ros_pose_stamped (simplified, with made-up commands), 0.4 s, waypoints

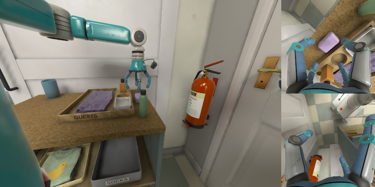R 434 -71 170, 0 -1 -100, 0 100 -1, 98, tips 0 -56 123, 96 0 108, 0 56 123, -96 0 108. L 472 390 80, -1 1 -100, -62 -78 0, 86, tips 0 50 123, 50 0 123, 0 -49 123, -49 0 123. Base. Head 43 20. Camera 145 64 209, 69 64 -34, 68 -73 0
right_pose: {position: {x: 0.4336, y: -0.0713, z: 0.1700}, orientation: {x: 0.002, y: -1.000, z: 0.006, w: 0.002}}
right_gripper: {position: 0.0984}
right_thumb: {thumb_x: 0.0000, thumb_y: -0.0559, thumb_z: 0.1232}
right_index: {index_x: 0.0962, index_y: 0.0000, index_z: 0.1083}
right_middle: {middle_x: 0.0000, middle_y: 0.0559, middle_z: 0.1234}
right_ring: {ring_x: -0.0964, ring_y: 0.0000, ring_z: 0.1083}
left_pose: {position: {x: 0.4721, y: 0.3900, z: 0.0801}, orientation: {x: -0.944, y: 0.331, z: 0.005, w: 0.003}}
left_gripper: {position: 0.0857}
left_thumb: {thumb_x: 0.0000, thumb_y: 0.0500, thumb_z: 0.1229}
left_index: {index_x: 0.0498, index_y: 0.0000, index_z: 0.1226}
left_middle: {middle_x: 0.0000, middle_y: -0.0492, middle_z: 0.1232}
left_ring: {ring_x: -0.0493, ring_y: 0.0000, ring_z: 0.1231}
base: {forward: 0.0000, left: 0.0000, turn_left: 0.000}
head: {pan: 0.752, tilt: 0.349}

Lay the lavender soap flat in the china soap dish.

right_pose: {position: {x: 0.4334, y: -0.0711, z: 0.1699}, orientation: {x: 0.002, y: -1.000, z: 0.006, w: 0.002}}
right_gripper: {position: 0.0987}
right_thumb: {thumb_x: 0.0000, thumb_y: -0.0560, thumb_z: 0.1232}
right_index: {index_x: 0.0966, index_y: 0.0000, index_z: 0.1080}
right_middle: {middle_x: 0.0000, middle_y: 0.0559, middle_z: 0.1233}
right_ring: {ring_x: -0.0966, ring_y: 0.0000, ring_z: 0.1081}
left_pose: {position: {x: 0.4728, y: 0.3844, z: 0.0706}, orientation: {x: -0.944, y: 0.331, z: 0.004, w: 0.002}}
left_gripper: {position: 0.0861}
left_thumb: {thumb_x: 0.0000, thumb_y: 0.0502, thumb_z: 0.1229}
left_index: {index_x: 0.0502, index_y: 0.0000, index_z: 0.1226}
left_middle: {middle_x: 0.0000, middle_y: -0.0496, middle_z: 0.1232}
left_ring: {ring_x: -0.0494, ring_y: 0.0000, ring_z: 0.1230}
